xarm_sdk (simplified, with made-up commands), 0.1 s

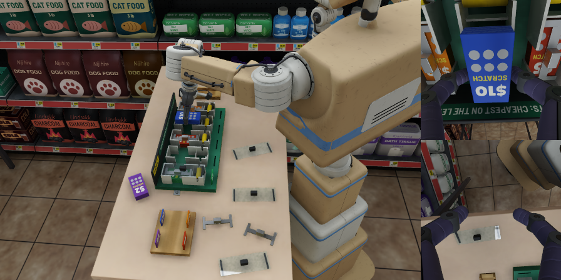R 326 -189 177, 0 0 -100, -70 71 0, 54, tips 0 -36 146, 0 35 146. L 476 314 84, 9 13 -99, -79 61 1, 42, tips 0 29 146, 0 -30 146. Base. Camera -501 733 1051, 61 -32 -72, -52 -85 -6
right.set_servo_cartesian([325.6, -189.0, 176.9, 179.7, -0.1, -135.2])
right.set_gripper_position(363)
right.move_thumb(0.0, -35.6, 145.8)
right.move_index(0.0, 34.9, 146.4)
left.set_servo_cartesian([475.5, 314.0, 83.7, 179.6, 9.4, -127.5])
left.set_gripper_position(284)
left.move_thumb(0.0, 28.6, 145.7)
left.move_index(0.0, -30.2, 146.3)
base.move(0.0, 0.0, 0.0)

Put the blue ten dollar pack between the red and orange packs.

right.set_servo_cartesian([325.5, -188.9, 176.9, 179.7, -0.1, -135.2])
right.set_gripper_position(365)
right.move_thumb(0.0, -35.1, 145.8)
right.move_index(0.0, 35.7, 146.4)
left.set_servo_cartesian([475.8, 314.0, 78.0, 179.6, 9.4, -127.5])
left.set_gripper_position(185)
left.move_thumb(0.0, 12.0, 140.9)
left.move_index(0.0, -4.7, 138.4)
